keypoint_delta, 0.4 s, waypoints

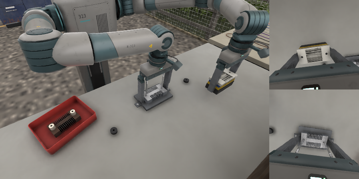R 81 485 474, 0 100 0, -84 0 -55, 125. L 368 445 491, 0 100 0, -84 0 -55, 110. Base. Camera 512, -1 70 72, 100 1 0

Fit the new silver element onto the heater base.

R493382497500500499500500499 L500499500508500506491500495 B500500500
